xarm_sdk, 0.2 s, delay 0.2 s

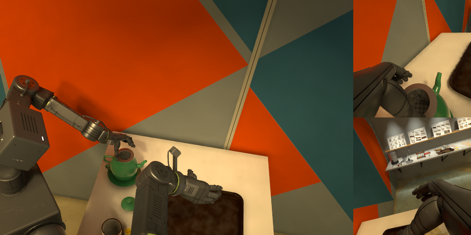R 516 -225 1240, 69 40 -60, 43 -90 -10, 81, tips 13 -10 103, 18 89 104, 3 90 105, -11 90 102, -24 88 86. L 515 246 877, 16 -37 -91, -94 -34 -2, 81, tips 13 10 103, 18 -89 104, 3 -89 106, -10 -90 102, -23 -86 87. Base. Camera 23 -654 2092, 46 56 -69, 83 -55 11
right.set_servo_cartesian([516.2, -224.6, 1240.5, -171.0, -52.6, 18.7])
right.set_gripper_position(850)
right.move_thumb(12.5, -10.3, 103.3)
right.move_index(17.8, 89.0, 104.3)
right.move_middle(3.3, 89.6, 105.3)
right.move_ring(-10.6, 89.9, 102.2)
right.move_little(-23.7, 87.8, 85.8)
left.set_servo_cartesian([514.9, 245.7, 876.8, -178.7, -23.9, -70.5])
left.set_gripper_position(850)
left.move_thumb(12.9, 10.2, 103.0)
left.move_index(18.1, -88.6, 104.4)
left.move_middle(3.3, -89.2, 105.6)
left.move_ring(-10.5, -90.2, 102.1)
left.move_little(-23.4, -85.7, 86.9)
base.move(0.0, 0.0, 0.0)

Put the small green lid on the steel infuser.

right.set_servo_cartesian([516.1, -224.6, 1240.6, -171.0, -52.7, 18.7])
left.set_servo_cartesian([512.3, 250.8, 900.1, -178.8, -23.9, -70.6])
left.move_thumb(13.0, 10.3, 102.9)
left.move_index(18.1, -89.6, 104.4)
left.move_middle(3.3, -88.9, 105.5)
left.move_ring(-10.4, -90.0, 102.1)
left.move_little(-24.0, -87.7, 85.5)
